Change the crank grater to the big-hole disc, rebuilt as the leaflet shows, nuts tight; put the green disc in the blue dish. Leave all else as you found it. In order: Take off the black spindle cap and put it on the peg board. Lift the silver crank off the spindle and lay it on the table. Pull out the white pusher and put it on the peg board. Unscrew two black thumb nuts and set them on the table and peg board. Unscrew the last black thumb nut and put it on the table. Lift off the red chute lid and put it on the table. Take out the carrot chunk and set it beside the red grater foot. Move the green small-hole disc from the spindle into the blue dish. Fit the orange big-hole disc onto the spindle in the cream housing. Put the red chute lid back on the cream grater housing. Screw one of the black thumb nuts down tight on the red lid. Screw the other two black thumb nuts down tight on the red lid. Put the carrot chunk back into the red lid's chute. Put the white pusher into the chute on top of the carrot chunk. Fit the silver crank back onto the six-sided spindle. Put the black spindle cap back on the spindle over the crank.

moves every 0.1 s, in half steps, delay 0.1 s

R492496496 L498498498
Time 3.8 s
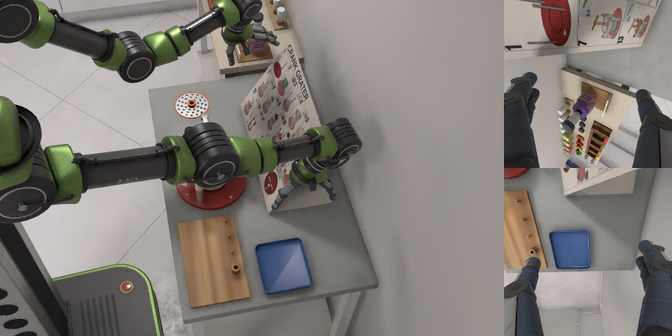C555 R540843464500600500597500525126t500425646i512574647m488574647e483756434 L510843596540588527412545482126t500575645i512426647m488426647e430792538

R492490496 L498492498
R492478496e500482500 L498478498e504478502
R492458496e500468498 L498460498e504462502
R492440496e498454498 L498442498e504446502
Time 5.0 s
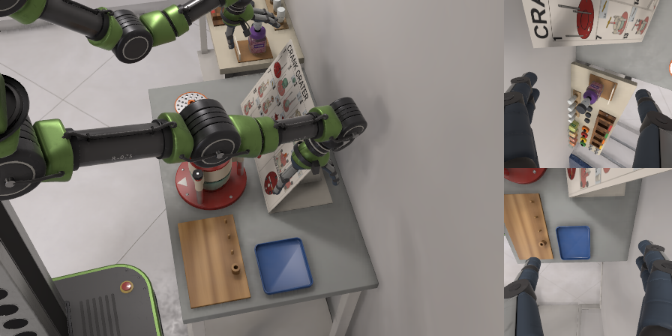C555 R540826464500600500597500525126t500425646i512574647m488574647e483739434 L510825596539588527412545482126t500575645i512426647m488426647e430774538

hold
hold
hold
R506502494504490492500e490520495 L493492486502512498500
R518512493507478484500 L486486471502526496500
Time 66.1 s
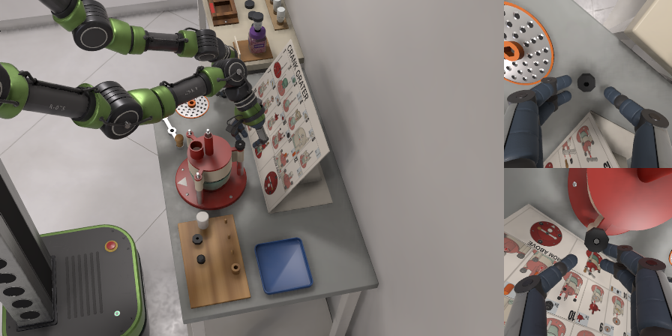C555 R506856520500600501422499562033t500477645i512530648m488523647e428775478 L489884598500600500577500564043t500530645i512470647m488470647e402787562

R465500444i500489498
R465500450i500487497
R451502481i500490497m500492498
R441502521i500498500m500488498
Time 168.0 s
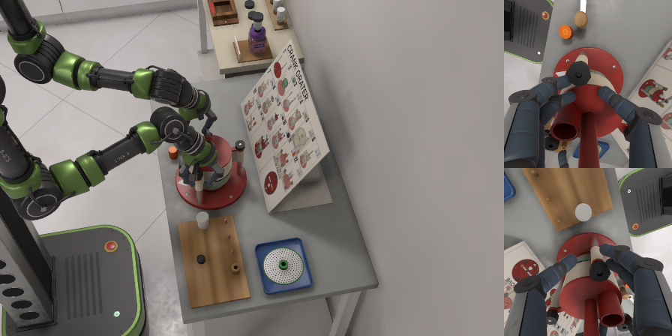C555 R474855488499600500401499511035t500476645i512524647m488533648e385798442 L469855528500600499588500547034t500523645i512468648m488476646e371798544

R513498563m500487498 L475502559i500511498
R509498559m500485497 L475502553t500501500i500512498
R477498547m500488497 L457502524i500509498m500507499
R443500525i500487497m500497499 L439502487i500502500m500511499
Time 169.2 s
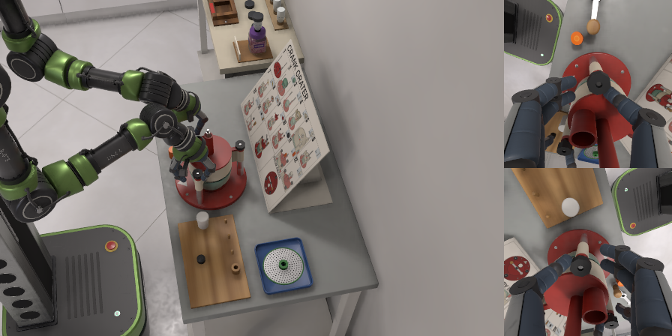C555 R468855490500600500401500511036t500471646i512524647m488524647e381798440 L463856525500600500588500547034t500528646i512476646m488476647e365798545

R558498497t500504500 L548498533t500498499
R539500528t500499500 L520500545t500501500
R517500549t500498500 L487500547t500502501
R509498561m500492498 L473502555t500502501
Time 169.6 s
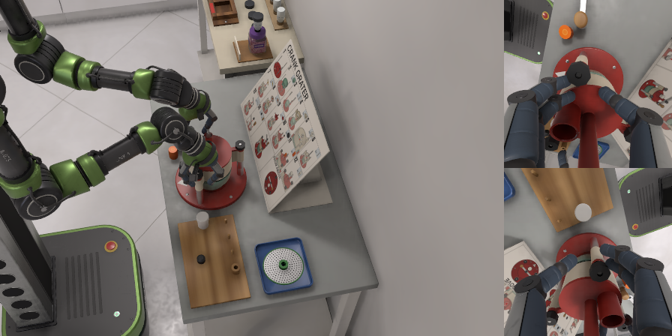C555 R474856488499600500401499511035t500476645i512524647m488533648e385798442 L469855528500600500588500547034t500524645i512468647m488476647e371798544

R511498563m500487497 L475500557i500511499
R507496558m500485497 L475500553i500512498
R477496547i500492499m500488497 L457500524i500510498m500507499
R443500525i500487498m500497500 L439502487i500502500m500511498
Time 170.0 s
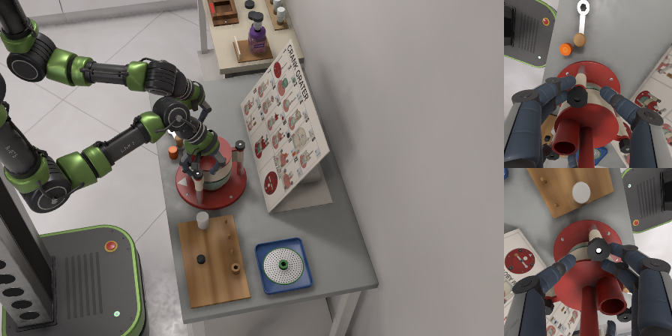C555 R475855498500600500401500511034t500475645i512531648m488521646e390798447 L464855537500600500588500547034t500525645i512478646m488470648e364798546

R442500495i500489498m500502501 L454500463i500498501m500510498
R464498470i500497499m500504501 L484498457m500503500
R486498455i500501500m500503501 L510496459m500500501
R495500452 L522498455m500498501
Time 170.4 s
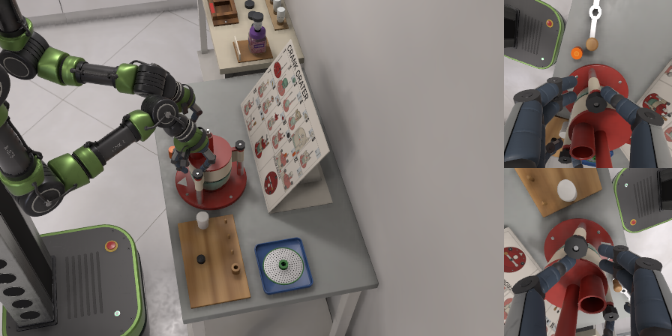C555 R468855498500600501401500511031t500474646i512522646m488523646e385798443 L459856533500600500588499547033t500527646i512477647m488478646e360798547

R489502447 L519500449t500495499i500499500
R485502447t500506499 L515500449t500492499
R515502453t500508499 L534500472
R550500467t500508499 L558498505t500492499
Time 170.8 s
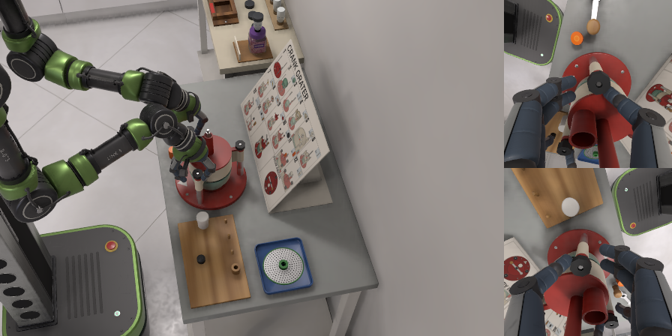C555 R468856490500600500401500511035t500471646i512523646m488524647e381798440 L463856525500600500588500547034t500528646i512476647m488476647e365798545

R556498497t500503499 L548498531t500497499
R539500528t500499500 L520500545t500501500
R517500549 L487500547
R509498559m500492498 L473500555i500506499
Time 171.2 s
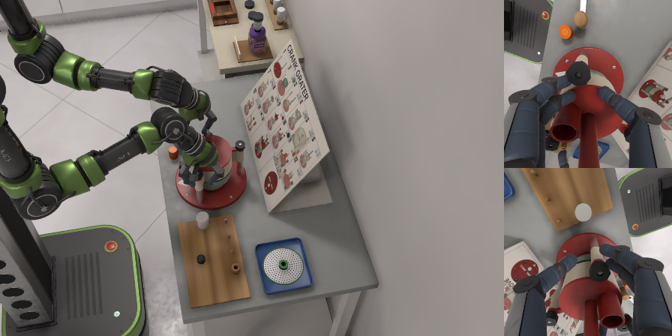C555 R474856488499600500401499511035t500476645i512523646m488534648e385798442 L469855528500600499588500547034t500523645i512468648m488476647e371798544

R511498563m500486497 L475500559i500511498
R507498558m500485497 L475502553t500501500i500512498
R477498547i500493499m500487497 L457502524i500510498m500507499
R442500527i500487498m500497500 L439502487i500502500m500511498
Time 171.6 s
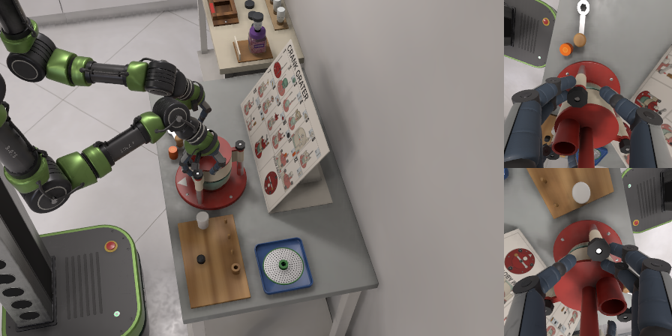C555 R475856497499600500401499511036t500475645i512534648m488522646e390798446 L465855536500600500588500547035t500525646i512477646m488468648e366798546

R442500497i500489498m500502501 L454500463i500498501m500510498
R466498470i500497499m500504501 L486498459m500503499
R502496460i500501500 L520496471m500499500
R524498463 L539496482
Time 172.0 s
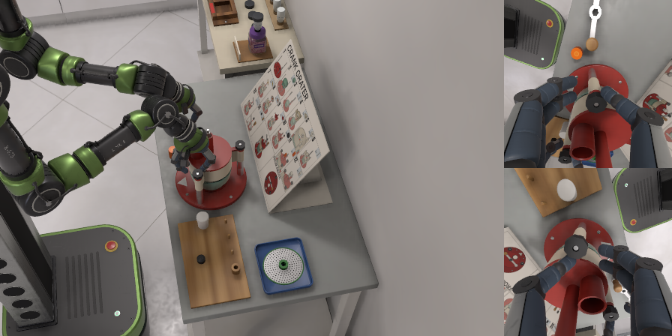C555 R469855497500600501401500511032t500474646i512522646m488523646e385798443 L460856532501600500588499547034t500528646i512477647m488478646e361798547

R524500471 L535498490
Lt500497499
R504498494
hold
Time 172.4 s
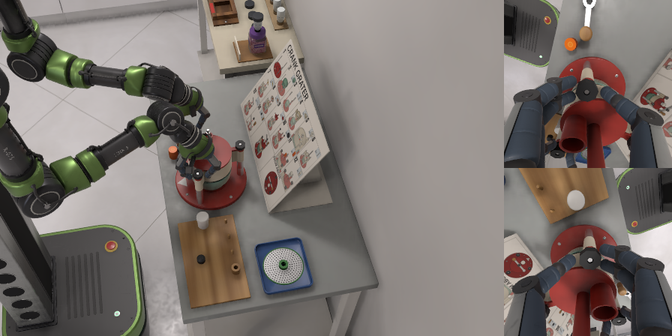C555 R472856493499600500401499511032t500475645i512524646m488523646e385798443 L465856530500600500588500547031t500525645i512477647m488476646e365798546

hold
L498498500
hold
hold
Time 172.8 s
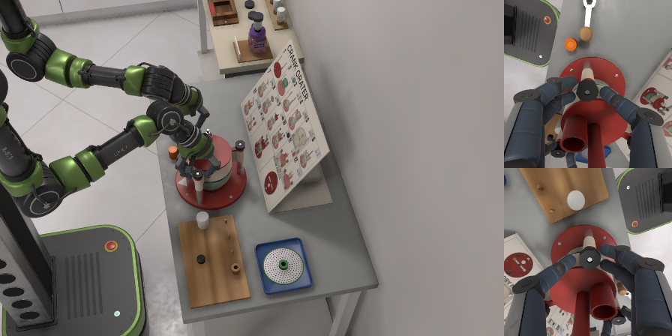C555 R472855493500600500401500511032t500475645i512524646m488523646e385798443 L464855531500600500589500547031t500525645i512477647m488476646e365798546

L500500498
hold
hold
hold
R482500495 L489500487
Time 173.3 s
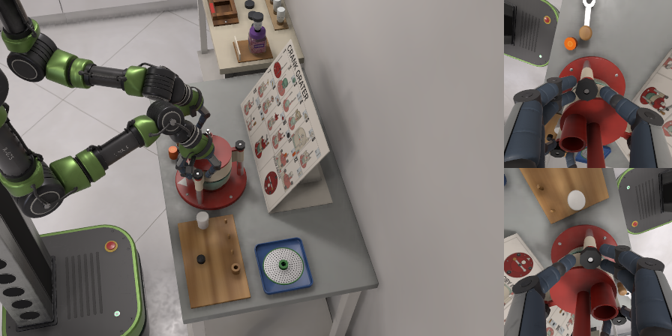C555 R472855493500600500401500511032t500475645i512524646m488523646e385798443 L465856530500600500589500547031t500525645i512477647m488476646e365798546

R469500488 L483500473
R461500476 L482500459
R470500466 L494498458
R510500462 L529500478
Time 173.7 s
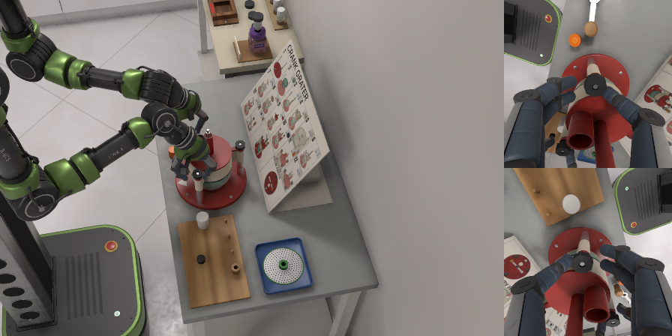C555 R468855491500600500401500511036t500471646i512524646m488523646e382798441 L463856527501600500588499547034t500528646i512477647m488476646e365798546

R552500469t500506499 L558500507t500497500
R558498497 L548498531
R539500524t500501500 L518500543
R515500547m500497500 L487500547i500500499
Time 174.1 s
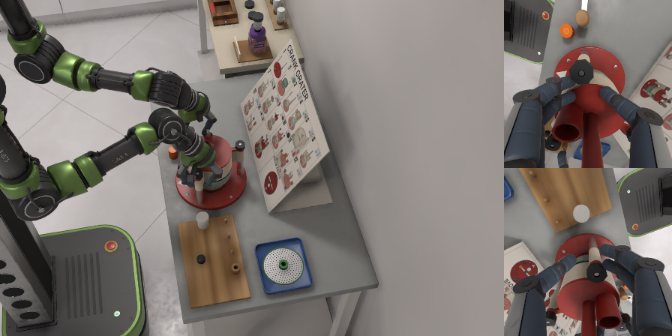C555 R474856487499600500401499511035t500476645i512524646m488532647e385798442 L470856527500600499588500547034t500525646i512470648m488476646e371798544

R509498559t500499500m500490499 L473502555i500506498
R511500561m500486499 L475500559i500511498
R509498561m500485498 L475500555i500513497
R477500547i500492499m500489498 L457500524i500511498m500506499
